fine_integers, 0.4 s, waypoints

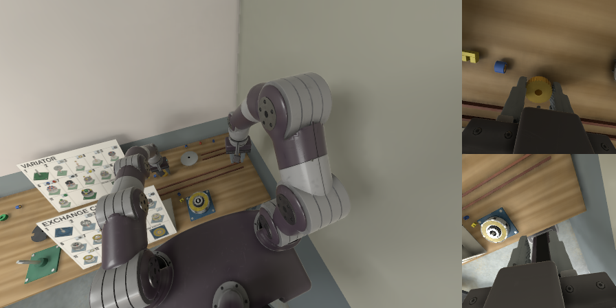R 365 -181 1164, 0 1 -100, -25 -97 -1, 31. L 587 189 885, 0 0 -100, 2 -100 0, 38. Base. Camera 12 -24 1755, 54 -20 -82, -34 -94 0
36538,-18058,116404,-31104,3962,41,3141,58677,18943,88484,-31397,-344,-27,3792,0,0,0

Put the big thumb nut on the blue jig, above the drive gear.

36507,-18092,116407,-31149,3924,-34,3141,53212,15608,93484,-31395,-312,7,2511,38,-10,0
